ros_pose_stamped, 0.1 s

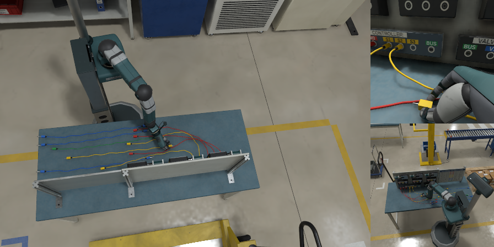R 311 -519 895, 59 -21 -78, -28 -96 4, 5, tips 15 32 124, 15 62 125, 6 44 74. Base. Camera 37 -1050 2802, 21 32 -92, 95 -30 11
pose: {position: {x: 0.3115, y: -0.5186, z: 0.8952}, orientation: {x: 0.935, y: -0.127, z: 0.325, w: 0.066}}
gripper: {position: 0.0053}
thumb: {thumb_x: 0.0153, thumb_y: 0.0323, thumb_z: 0.1243}
index: {index_x: 0.0154, index_y: 0.0616, index_z: 0.1252}
middle: {middle_x: 0.0063, middle_y: 0.0437, middle_z: 0.0739}
base: {forward: 0.0000, left: 0.0000, turn_left: 0.000}

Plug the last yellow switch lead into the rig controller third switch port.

pose: {position: {x: 0.3112, y: -0.5188, z: 0.8949}, orientation: {x: 0.935, y: -0.126, z: 0.325, w: 0.066}}
gripper: {position: 0.0000}
thumb: {thumb_x: 0.0153, thumb_y: 0.0363, thumb_z: 0.1243}
index: {index_x: 0.0164, index_y: 0.0576, index_z: 0.1252}
middle: {middle_x: 0.0062, middle_y: 0.0436, middle_z: 0.0740}
